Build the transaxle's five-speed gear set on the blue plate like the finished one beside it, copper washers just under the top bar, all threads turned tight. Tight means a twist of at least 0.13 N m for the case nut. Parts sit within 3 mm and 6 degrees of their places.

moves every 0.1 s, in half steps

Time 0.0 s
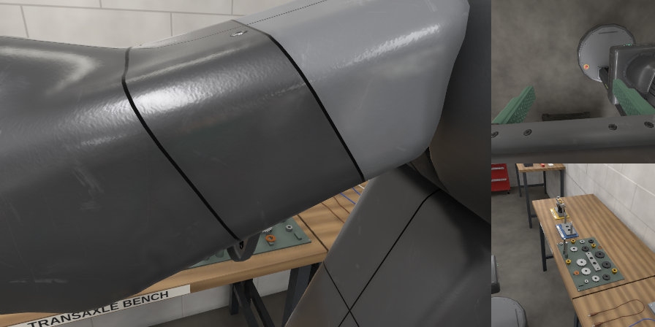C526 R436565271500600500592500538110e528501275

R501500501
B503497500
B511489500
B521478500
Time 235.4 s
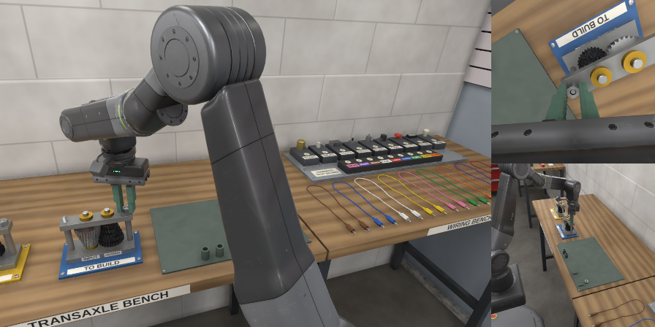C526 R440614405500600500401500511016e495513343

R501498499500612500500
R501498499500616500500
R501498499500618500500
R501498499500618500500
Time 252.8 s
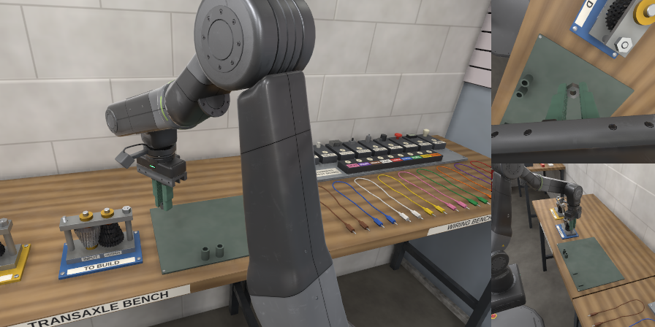C526 R462611407501600500416500555016e507508340

R397474471499448501500
R395474472499448501500
R395476472499448501500
R397476471499448501500
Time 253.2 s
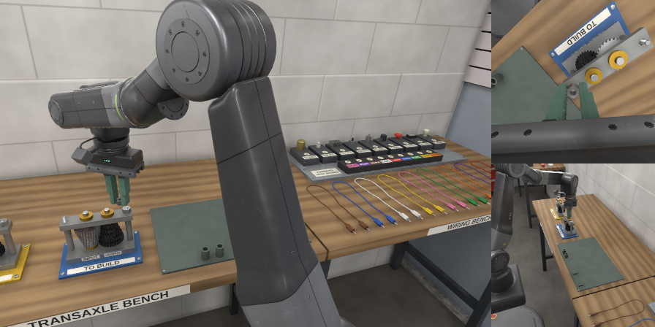C526 R436605400501600500401501514016e498511339

R397480471500448503500
R398482472501448501500
R407486475500454500500
R421494480499462501500
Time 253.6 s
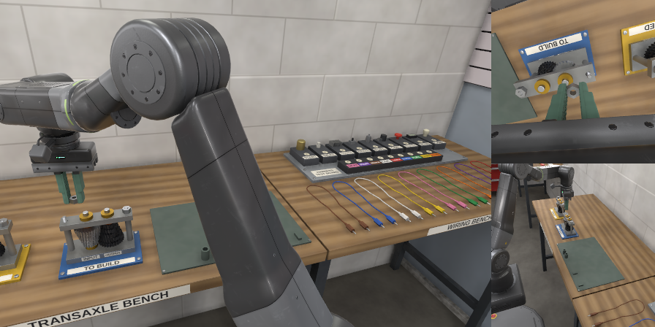C526 R415602395501600500403501478016e485516339

R451506485500474503500
R480514492501486501500
R497510497
hold
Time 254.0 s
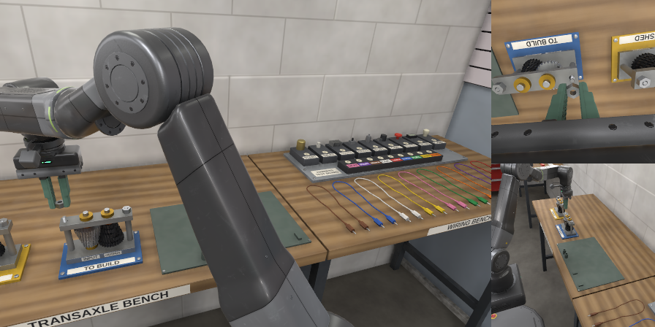C526 R410604393500600500405500468016e481519340

hold
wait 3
R506496500
hold
R506498500
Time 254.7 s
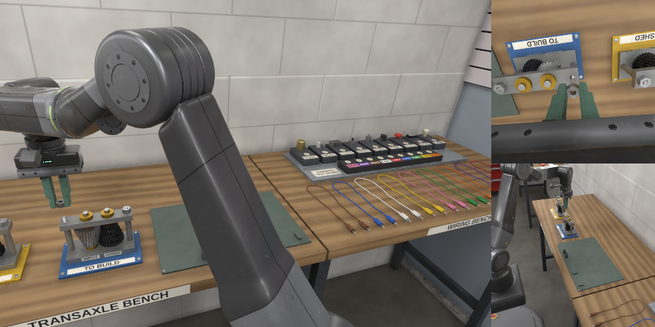C526 R410604394500600500405500469016e481519340

hold
hold
R503518500
R501538499
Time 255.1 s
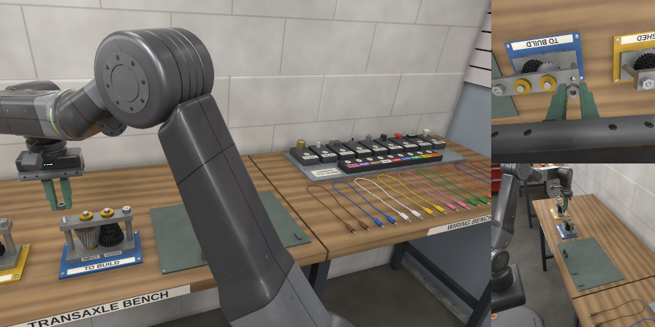C526 R410607394500600500405500469016e481519340

R501538499
R503522497
R504508498
hold
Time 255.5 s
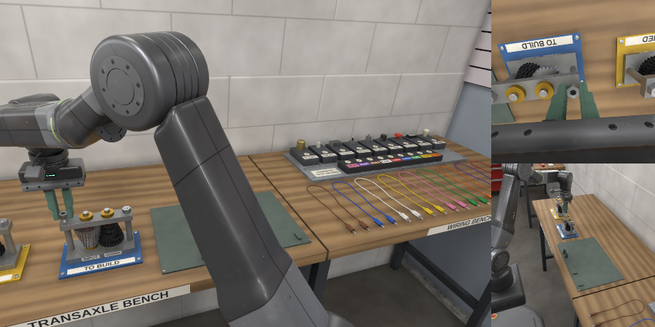C526 R410612393500600500405500469016e479520341

hold
R503504500
R503508500500508500500
R501506499500548500500
R501502499499592501500
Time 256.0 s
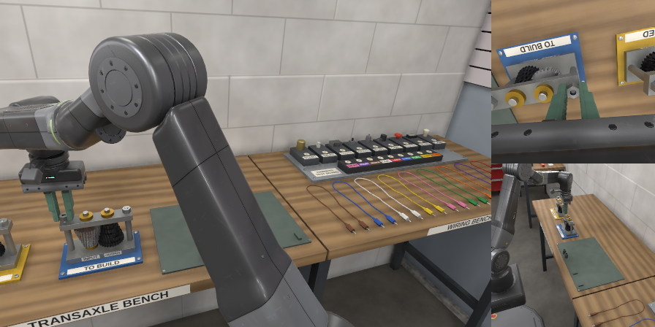C526 R410613394500600500401500483016e479521341

R503500500500614500500
R503500500500616500500
R503500500500616500500
R503500500500618500500
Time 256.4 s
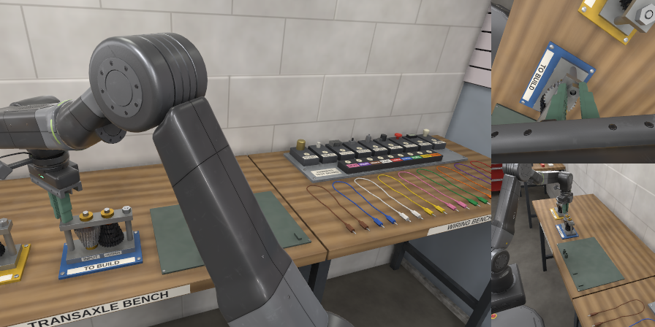C526 R410613394500600500422500563016e479521341

R503500500500618500500
R503500500500618500500
R503500500500618500500
R503500500500618500500
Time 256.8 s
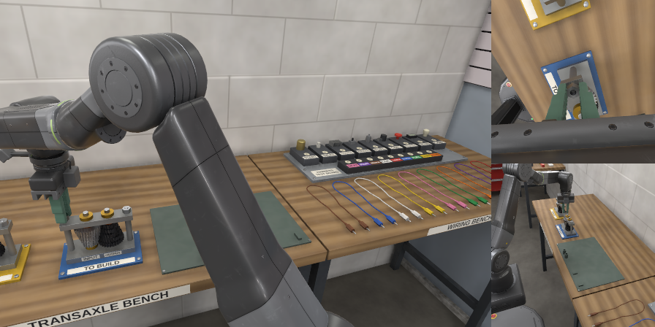C526 R410613394500600500498500600016e479521341

R503500500500618500500
R503500500500616500500
R503500500500616500500
R503500500500618500500
